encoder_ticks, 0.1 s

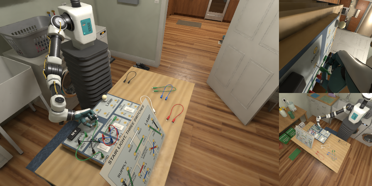R joints 34 37 52 95 -79 -157, 586 -399 73, 86 21 -47, -27 96 -6, 1, tips 19 35 106, 18 56 108, 6 45 63, -10 43 56, -22 42 50. Torso joints 445. Base. Camera 1116 -679 830, -45 58 -67, 77 63 3
2438,2471,2642,3124,1153,257,1,19,35,106,18,56,108,6,45,63,-10,43,56,-22,42,50,445,0,0,2048

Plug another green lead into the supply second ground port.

2445,2467,2628,3120,1151,249,0,20,42,102,19,50,105,6,45,63,-10,43,55,-21,42,51,445,0,0,2048
